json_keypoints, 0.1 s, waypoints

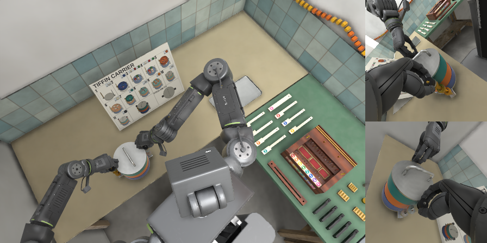R 393 -36 966, 2 1 -100, 73 69 2, 19, tips 11 23 104, 20 55 105, 5 55 104, -8 35 48, -18 35 43. L 424 135 967, -1 -3 -100, 22 97 -3, 19, tips 14 -23 104, 19 -55 105, 5 -55 104, -8 -34 48, -18 -34 43. Base. Camera 58 63 2026, 26 -26 -93, -71 -71 0
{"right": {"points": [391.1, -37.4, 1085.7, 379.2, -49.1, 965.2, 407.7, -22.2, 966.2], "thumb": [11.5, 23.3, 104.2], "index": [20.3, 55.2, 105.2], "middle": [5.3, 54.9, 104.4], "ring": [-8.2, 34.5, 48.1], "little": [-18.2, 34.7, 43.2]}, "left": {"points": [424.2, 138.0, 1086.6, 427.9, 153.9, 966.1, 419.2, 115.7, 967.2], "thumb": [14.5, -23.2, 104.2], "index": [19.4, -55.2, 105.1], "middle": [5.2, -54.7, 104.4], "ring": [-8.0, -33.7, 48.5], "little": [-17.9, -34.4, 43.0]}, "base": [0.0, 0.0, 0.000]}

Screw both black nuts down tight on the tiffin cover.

{"right": {"points": [390.4, -36.2, 1085.5, 382.2, -38.9, 965.1, 406.0, -30.8, 965.9], "thumb": [15.8, 44.0, 97.2], "index": [18.3, 44.9, 102.3], "middle": [5.1, 46.3, 101.4], "ring": [-8.3, 34.3, 48.4], "little": [-17.9, 34.5, 43.2]}, "left": {"points": [424.8, 136.5, 1086.0, 429.9, 144.1, 965.7, 416.3, 123.0, 966.4], "thumb": [14.5, -44.9, 96.2], "index": [18.3, -46.5, 102.6], "middle": [5.1, -47.7, 102.0], "ring": [-9.0, -35.1, 47.1], "little": [-17.6, -34.2, 43.0]}, "base": [0.0, -0.1, 0.000]}
